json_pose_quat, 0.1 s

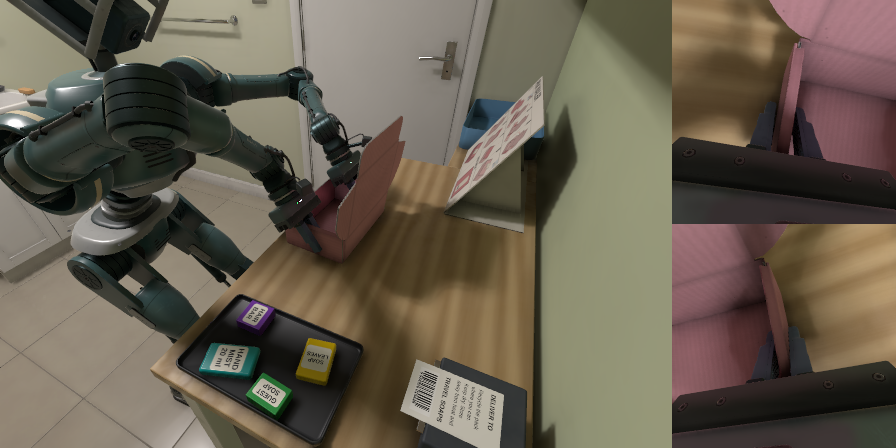R 468 -59 29, 56 -17 -81, -30 -95 -1, 13. L 538 151 25, 55 -17 -82, -30 -95 0, 21. Base. Camera 644 -588 509, -20 77 -61, 97 23 -2
{"right": {"position": [0.468, -0.059, 0.029], "rotation": [0.044, 0.941, -0.146, 0.303], "gripper": 0.013}, "left": {"position": [0.538, 0.151, 0.025], "rotation": [0.046, 0.942, -0.146, 0.300], "gripper": 0.021}, "base": [0.000, 0.000, 0.000]}

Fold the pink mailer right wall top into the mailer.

{"right": {"position": [0.470, -0.057, 0.022], "rotation": [0.049, 0.938, -0.150, 0.308], "gripper": 0.007}, "left": {"position": [0.539, 0.152, 0.017], "rotation": [0.045, 0.941, -0.146, 0.304]}}
